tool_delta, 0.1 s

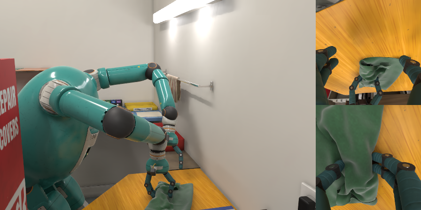R -3 556 1111, 0 100 0, -99 0 17, 46, tips 0 -50 145, 12 13 148, -12 13 149. L 38 512 1295, -7 93 -36, 99 1 -17, 110, tips 0 64 145, 12 -63 147, -12 -63 147. Base. Camera 1276, 0 18 98, 100 0 0

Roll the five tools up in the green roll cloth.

R500501501500500500485t500503500i500492498m500497498 L500500500500500500501t500500500i500500500m500500500 B500500500
